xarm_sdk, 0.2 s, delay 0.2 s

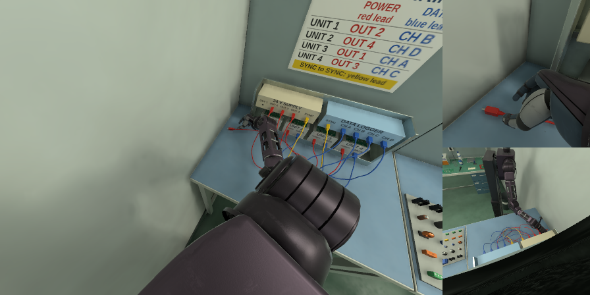R 440 -534 911, 52 34 -79, 54 -84 0, 15, tips 13 20 104, 13 59 105, 6 36 63, -8 34 56, -18 33 50. Base. Head -45 55. Camera 102 -55 1525, 40 -40 -82, -71 -71 0
arm.set_servo_cartesian([439.9, -533.6, 910.6, -179.9, -38.2, 32.9])
arm.set_gripper_position(159)
arm.move_thumb(13.0, 19.7, 104.4)
arm.move_index(12.6, 58.6, 105.4)
arm.move_middle(5.5, 36.2, 62.5)
arm.move_ring(-8.4, 33.8, 55.6)
arm.move_little(-17.7, 33.2, 49.7)
base.move(0.0, 0.0, 0.0)
head.move(-44.9, 55.1)

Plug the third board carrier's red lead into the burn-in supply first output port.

arm.set_servo_cartesian([441.6, -532.4, 906.9, -179.9, -38.0, 32.8])
arm.move_thumb(13.0, 19.9, 104.4)
arm.move_index(12.8, 59.1, 105.3)
arm.move_middle(5.5, 36.3, 62.7)
arm.move_ring(-8.5, 33.9, 54.9)
arm.move_little(-17.5, 33.3, 49.9)
head.move(-44.8, 55.0)
